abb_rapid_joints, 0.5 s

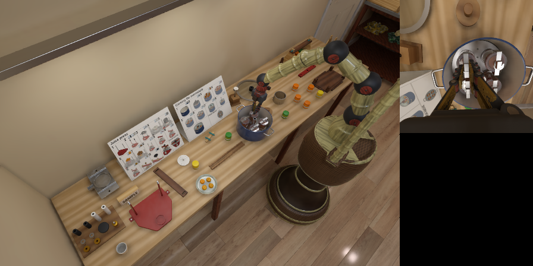R joints -19 14 36 91 0 38 -67, 551 180 128, 0 0 -100, -100 8 0, 13. Torso joints 246. Base. Camera 12 1230 1435, 41 -40 -82, -69 -72 0
MoveAbsJ [-19.0,14.4,36.0,90.8,0.1,38.4,-66.7], vmax, fine, tool0;
g_MoveTo 13.0;
Set_torso [246.4];
Set_base [0.0,0.0,0.0];

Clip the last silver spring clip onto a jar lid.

MoveAbsJ [-18.9,15.0,36.4,90.7,0.1,37.5,-66.8], vmax, fine, tool0;
g_MoveTo 0.1;
Set_base [0.0,0.2,0.0];
